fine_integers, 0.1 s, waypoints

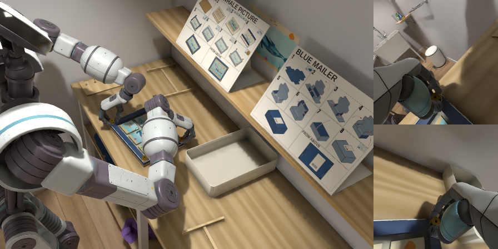R 662 113 54, 0 1 -100, 92 -40 -1, 13, tips 21 41 153, 34 75 154, 8 75 153. L 429 374 53, 0 -2 -100, 95 -32 0, 14, tips 21 -41 153, 34 -75 154, 9 -76 154. Base. Camera -26 -972 1342, 40 61 -68, 86 -51 5
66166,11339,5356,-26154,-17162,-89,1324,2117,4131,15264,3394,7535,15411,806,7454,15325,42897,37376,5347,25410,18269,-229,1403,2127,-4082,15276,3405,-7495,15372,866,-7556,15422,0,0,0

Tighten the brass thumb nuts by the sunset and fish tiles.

66197,11230,5351,-28212,-13927,27,55,2500,6317,14527,3140,6496,15074,778,6642,14939,42849,37463,5450,27680,14851,-24,56,2351,-6175,14578,3248,-6600,15099,805,-6501,14944,6,20,-6
